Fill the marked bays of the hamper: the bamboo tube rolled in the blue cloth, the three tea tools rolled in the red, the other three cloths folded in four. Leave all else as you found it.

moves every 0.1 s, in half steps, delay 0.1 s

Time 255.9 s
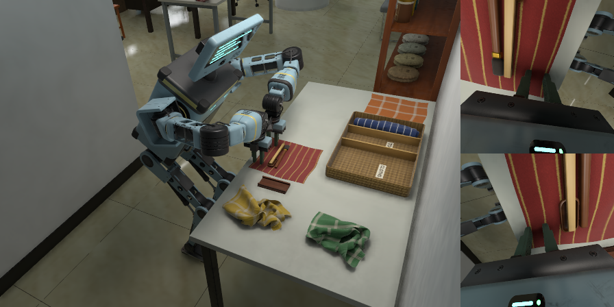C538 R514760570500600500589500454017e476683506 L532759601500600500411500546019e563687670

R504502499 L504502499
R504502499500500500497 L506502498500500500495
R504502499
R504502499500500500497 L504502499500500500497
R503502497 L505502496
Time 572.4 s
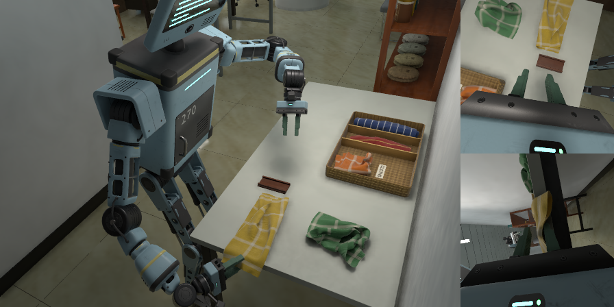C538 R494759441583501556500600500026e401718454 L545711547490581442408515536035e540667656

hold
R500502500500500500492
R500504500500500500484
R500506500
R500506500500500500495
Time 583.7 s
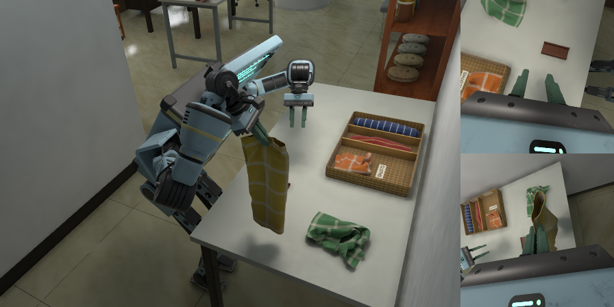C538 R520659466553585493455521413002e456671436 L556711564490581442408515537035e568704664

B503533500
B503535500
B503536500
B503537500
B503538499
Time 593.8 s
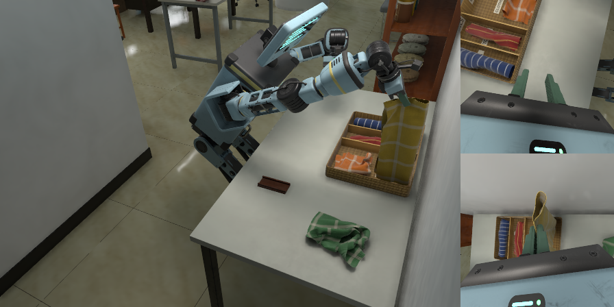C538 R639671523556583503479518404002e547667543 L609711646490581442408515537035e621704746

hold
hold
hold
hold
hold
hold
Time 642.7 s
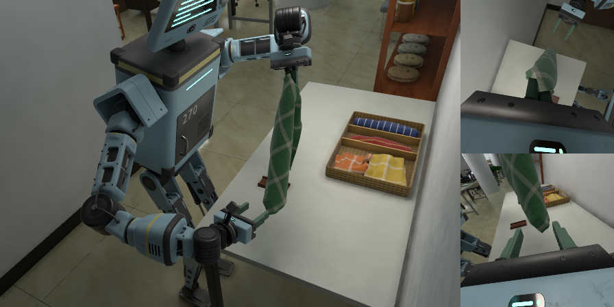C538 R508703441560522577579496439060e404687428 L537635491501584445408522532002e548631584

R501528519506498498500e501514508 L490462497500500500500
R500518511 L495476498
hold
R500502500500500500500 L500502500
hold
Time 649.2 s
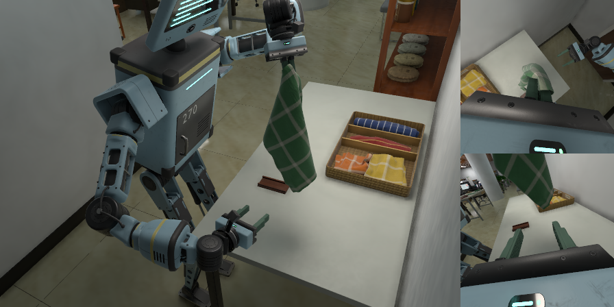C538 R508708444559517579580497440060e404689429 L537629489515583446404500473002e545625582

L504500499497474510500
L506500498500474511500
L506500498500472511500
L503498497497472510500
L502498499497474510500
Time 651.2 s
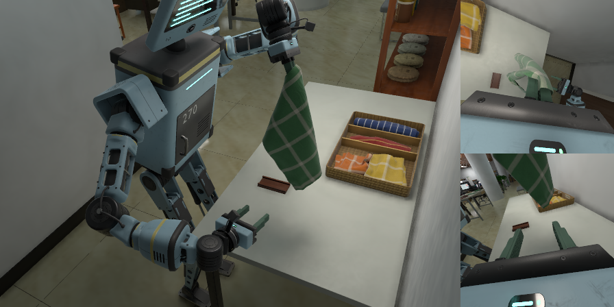C538 R508708444559518579580497440060e404689429 L540629488528587460456474414002e540621575

hold
hold
hold
hold
hold
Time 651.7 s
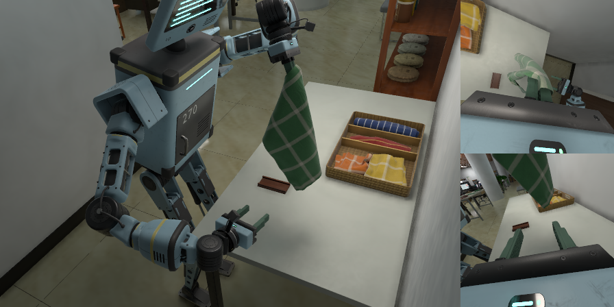C538 R508708444559518579580497440060e404689429 L540629488528587460456474414002e540621575

hold
R500500511502502499500 L505500507504494500500
R500500522502504499500 L507502512506486500500e494484502
R498500529 L508502516508484499500e493478503
R499500530502504499497 L509502518510486498500e492480501
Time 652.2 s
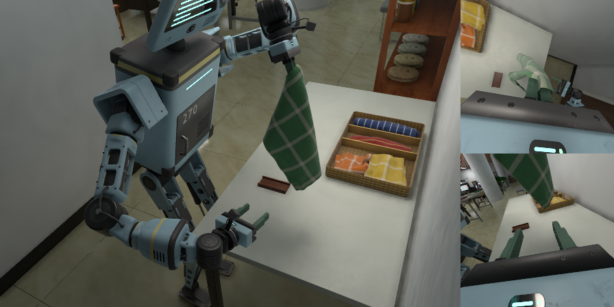C538 R508708447561517578579497439060e402690429 L541630489531588464461477411002e539618575

R502500532502504499500 L510502520511486500500e493482503
R502500533502504499500 L510504520511484500500e491478505
R503500535500504500500 L512504521510484498500e492480507
R504500539500504500500 L513502523508486499500e494480507
R506500543502504499500 L514502525509486501500e495482508
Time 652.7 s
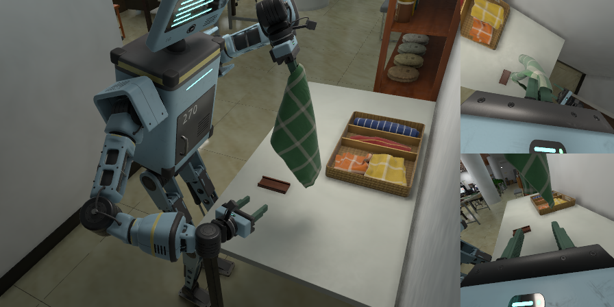C538 R509708456564516576577497436057e399690430 L544630495536590477474486405002e537613576

R507504545503504501500 L516508526511484500500e497488508
R509498546502504499500 L517504528510484498500e494478511
R511500550502504499497 L517506528510486498500e493476516
R513500551502504499497 L516504530509486501500e493476516
R514500553500504500500 L516504530509486501500e491474516
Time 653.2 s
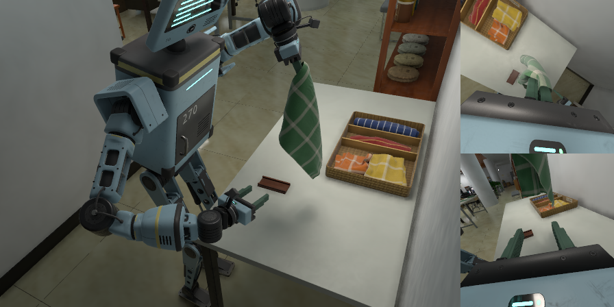C538 R511708469567514573574498433057e398692432 L548632502539592490487495401002e536608580

R516502552500504500500 L519506531511484500500e491478516
R517500549502504499500 L519504531510484498500e491478514
R517500549502504499500 L518504530510486498500e490478513
R517500549502504499500 L517506528510486498500e488478509
R517502545501504502500 L515506528511484500500e490484506
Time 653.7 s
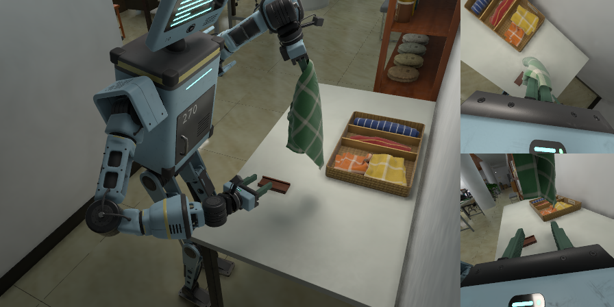C538 R515708483569513571572498430054e402696433 L553633510539592504501504400002e534602583

R520498540500504500500 L513500527508486499500e491484505
R518500540502504499497 L514504525508486499500e493488503
R517504538 L515508522511484500500e492492497
R517500532500504500500 L512502521511484500500e491492493
R514502531500504500500e512498498 L512504519510486498500e491494493
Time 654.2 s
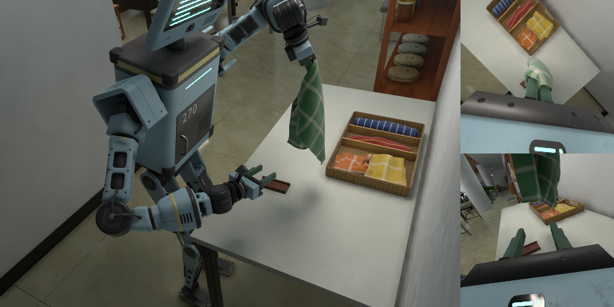C538 R520708494572512569569499428051e408697434 L557634517538591518515513402002e531599583

R513500529502504499500e521502494 L511504517510486498500e488492492
R515500527502504499500e523502493 L509502518510486498500e487492490
R514504525501504502500e523498493 L510504515511486500500e490498487
R512494521500504500500e522492496 L508494514508486499500e487492488
R506500515e513496499 L504502509504490500500
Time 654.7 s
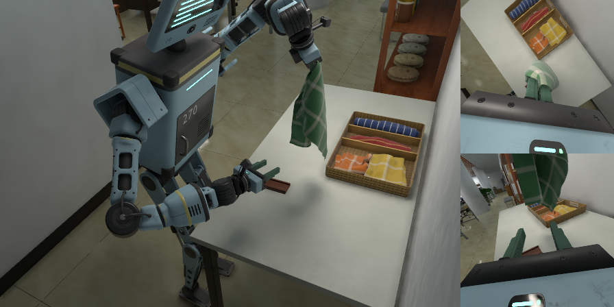C538 R524707501574511566566500425051e414697433 L560635522536588530527521406002e528597580

Re504500499
hold
hold
hold
hold
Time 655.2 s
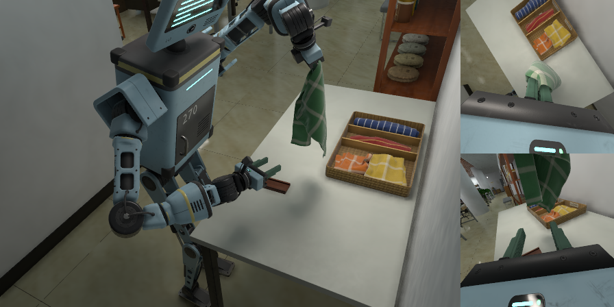C538 R525708502575511565566500425051e415697432 L560635522535588533530522407002e528597580

hold
hold
hold
hold
hold
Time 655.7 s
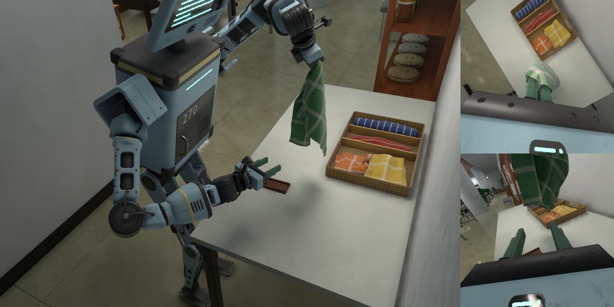C538 R525708502575511565566500425051e415697432 L560635522535588533530522407002e528597580

hold
hold
hold
hold
hold
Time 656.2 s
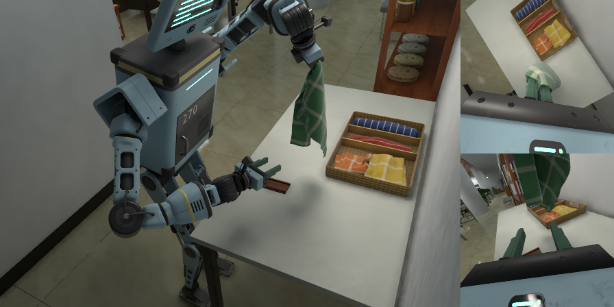C538 R525708502575511565566500425051e415697432 L560635522535588533530522407002e528597580

hold
hold
hold
hold
hold
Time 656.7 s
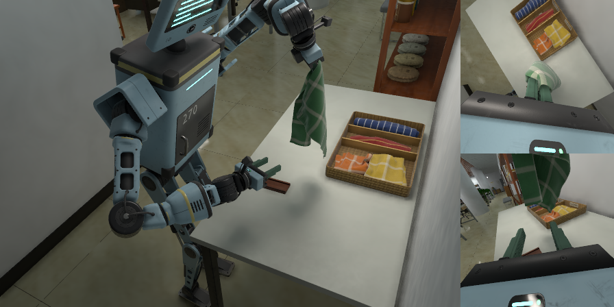C538 R525708502575511565566500425051e415697432 L560635522535588533530522407002e528597580

hold
hold
hold
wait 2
R500500504500504500500
R499496509500508500500
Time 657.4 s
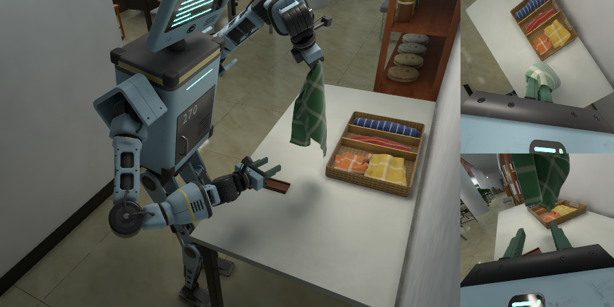C538 R525708502575511565566500424051e415696432 L560635522535588533530522407002e528597580

R499492513499510498500
R498494511499510498497e538428466
R498494511501512497500e543428473
R497494514500516500500e547442482
R497492520500518500500e546460491
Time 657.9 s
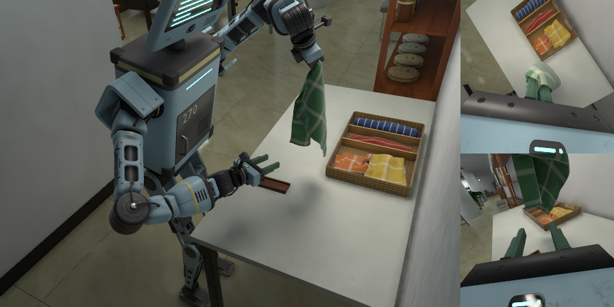C538 R524705506581509558558499418048e425679424 L560635522535588533530522407002e528597580

R498494529500520500500
R502486533500520500500
R506488536500520500500
R513488538499520498500
R519488538499520498500
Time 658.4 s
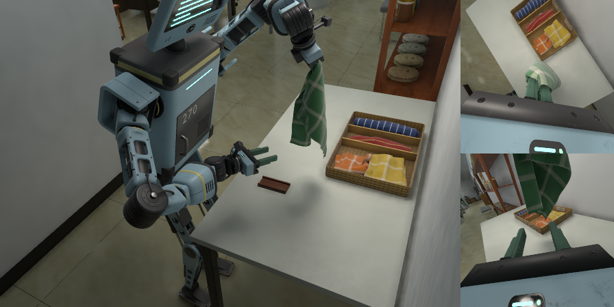C538 R525702514591508542542500409048e439679427 L560635522535588533530522407002e528597580

R527490537500520500500
R533494530500520500500
R537496524500518500500
R540498519501514497500
R540498515501510497500
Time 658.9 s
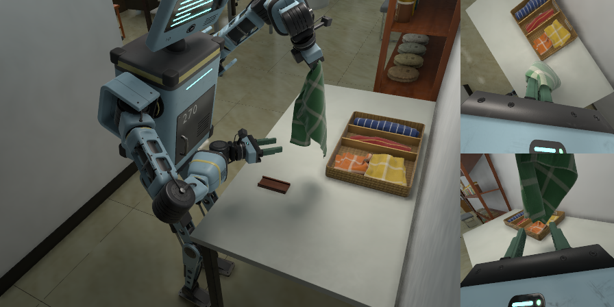C538 R533700522596508525525500403048e454685437 L560635522535588533530522407002e528597580

R537500512500504500500
R533500509
R530500505
R526502507500500500497
R524502506
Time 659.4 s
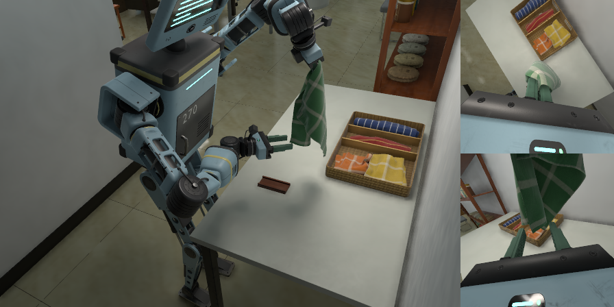C538 R543701524597507523523500403048e460685442 L560635522535588533530522407002e528597580

R519502504
R509500501500500500497
R500500500500500500497
R498498501500500500497
hold
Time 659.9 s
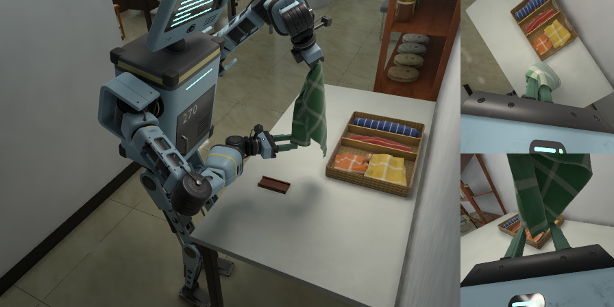C538 R546701525597507522522500403045e462685443 L560635522535588533530522407002e528597580

R500500500
hold
hold
R506504504500500500489
R511506506500500500460
R508504505500500500466
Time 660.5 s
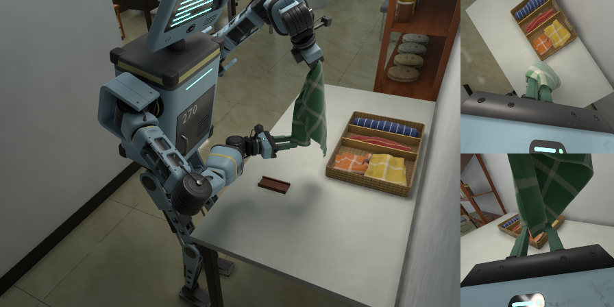C538 R547702526597507522523500403020e462685444 L560635522535588533530522407002e528597580

hold
R500500500
R500500500
hold
hold
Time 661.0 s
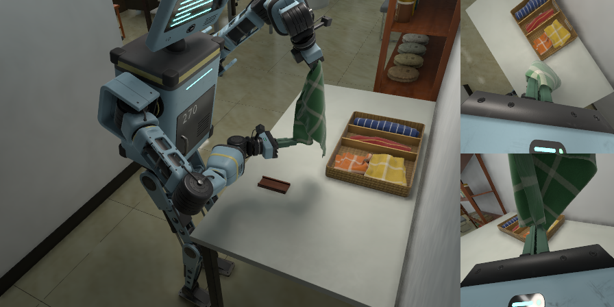C538 R547702526597507522522500403002e463685444 L560635522535588533530522407002e528597580

hold
hold
hold
hold
hold
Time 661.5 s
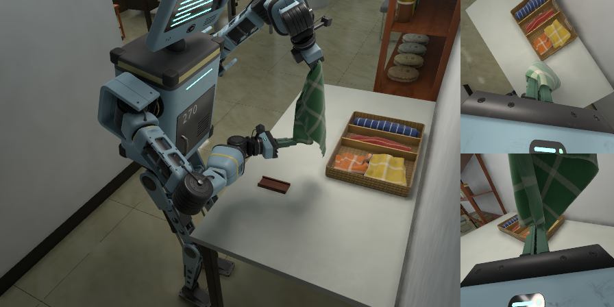C538 R547702526597507522522500403002e463685444 L560635522535588533530522407002e528597580

hold
hold
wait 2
R494500490500490500500 L499506496501512497500e494490507
R489500478500482500500 L496512495505526496500e490482513
R487500473500478500500 L492512495505532496500e493482516
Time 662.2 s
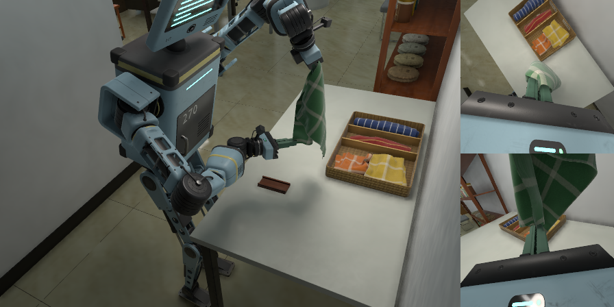C538 R546702524596507529529499404002e460683440 L560637522539587530522523405002e527595581

R488500475502476499500 L490512495505532496500
R488500475502476499500 L492514495505530496500
R487500473500476500500 L492512495505530496500
R485498472500478500500 L491512493503530497500
R485496472500478500500 L489514494503532497500
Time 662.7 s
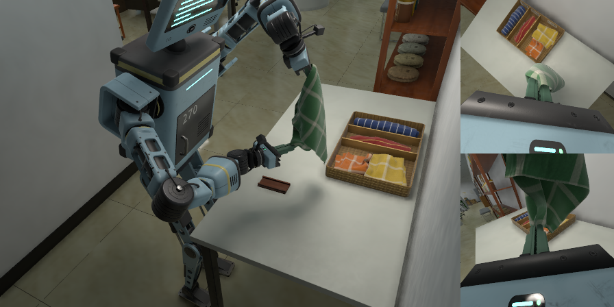C538 R542702517587507548548500412002e448679431 L558640520550584521495527404002e528594586

R485498472500476500500 L487516494506532498500
R484498470502476499500 L489514494505530496500
R482498470503476501500 L488516492505530496500
R481498469500478500500 L486516492505530496500
R481498467500478500500 L486516492503530497500
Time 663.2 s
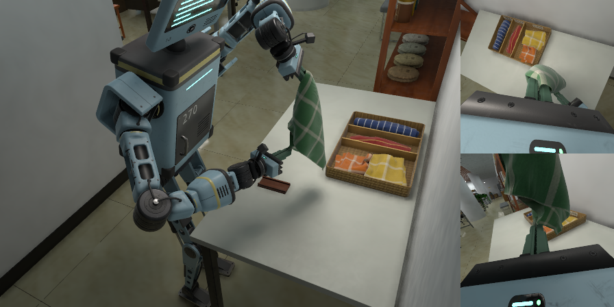C538 R538701509575507566566500425002e433690431 L554644519557581509469532410002e530594591

R479498463500478500500e457552523 L486518492503530497500
R478494461502476499500e475526512 L484518493505530496500
R478492461501476497500 L484518491505532496500
R478492459498480501500 L483520489506532498500
R475490458494484502500 L482522492506530498500
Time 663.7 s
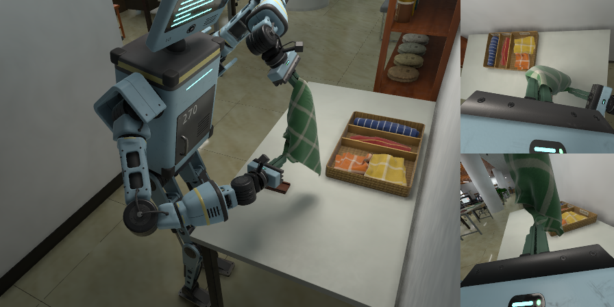C538 R532701498561508579579500439002e425697433 L550649516561579495446536424002e532595594

R474492456487490505500 L482522492503530497500
R474494456481498507500 L481522490503532497500
R474492454479502508500 L479520491505532496500
R471492453480502510500 L479522491505530496500
R471490453480500510500e473446474 L479522489505530496500
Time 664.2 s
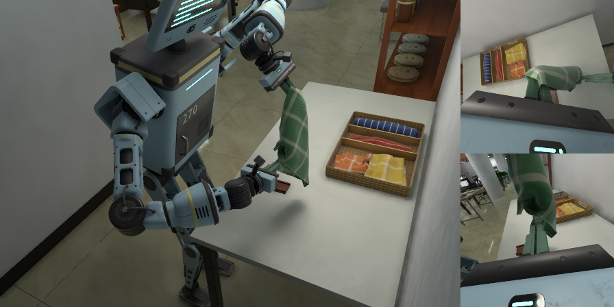C538 R525699486558524578581496442002e418686426 L545655514560578481429541443002e535597597

R473490453479500508500e473446476 L479522491505530496500
R471490453479502508500 L479522491503532497500
R470490456480502510500 L479524491503532497500
R470486456478500511500 L479522491505532496500e506508504
R470488456478500509500 L479522491505530496500e505504507
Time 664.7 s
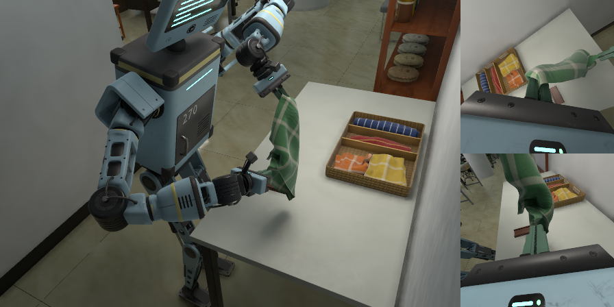C538 R517696473555544571581492442002e411673422 L539661511555577467417546468002e537600599

R469488458479502508500 L479520491505530496500
R469488458479502508500 L479522491505530496500
R470486460479500508500 L480520493503532497500
R470484462480500510500 L480520493503532497500
R472486466480502510500 L480520493505530496500
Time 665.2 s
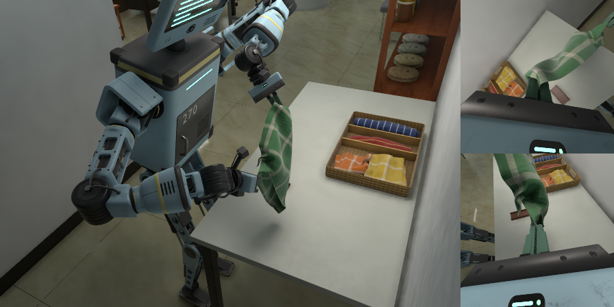C538 R509692462552560560581487443002e404664420 L533667509547576455413550494002e540603601

R472486466479502508500 L482518492505530496500
R471486469479502508500 L482518492505532496500
R471484470478500509500 L483518494505532496500e508510510
R474486472478500509500 L485516495505530496500e506506510
R475486473480502510500 L485514495505530496500
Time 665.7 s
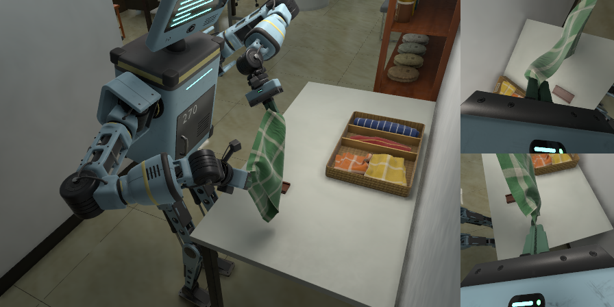C538 R501688454548575546582482445002e400658420 L529671507536577446418553521002e542606603

R473488476480502510500 L485518495505530496500
R474484478479502508500 L485514495503532497500
R475488480478500509500 L485512495503532497500
R478488481478500511500 L486512497505530496500
R478488481480502510500 L488512496505526496500
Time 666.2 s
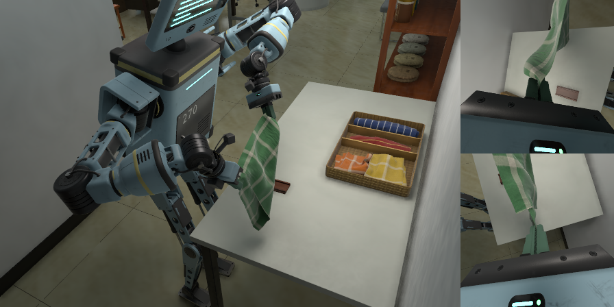C538 R495685448541586530582479447002e398655420 L525675506522578441429554545002e545610605

R478488483479502508500 L488512496504520499500
R477488485479500508500 L488512496502512499500
R480488486478500511500 L488512496
R480488486478502511500 L488512496
R480488488479502508500 L489510498e496494489
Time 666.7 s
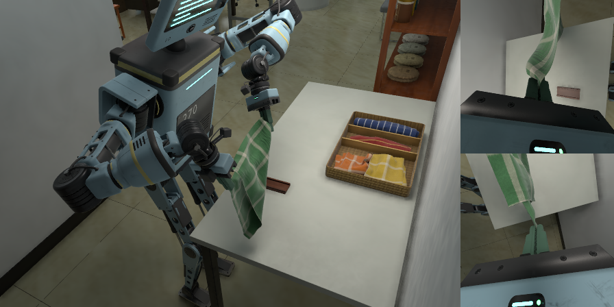C538 R489681443534593512583476450002e399654420 L522678505517579440435554553002e546612603

R486492492487500505500 L493506498e497496493
Le499498498
hold
hold
hold
